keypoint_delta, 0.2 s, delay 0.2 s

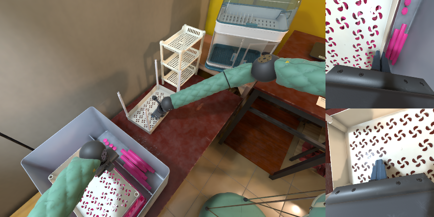R -95 886 567, -50 85 16, 50 14 85, 0. L -262 725 183, 0 100 2, 63 -2 78, 2. Base. Camera 904, -3 82 58, 100 3 0

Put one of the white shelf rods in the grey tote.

R501514500500500499500500499 L501509500497500495502500502 B500500500
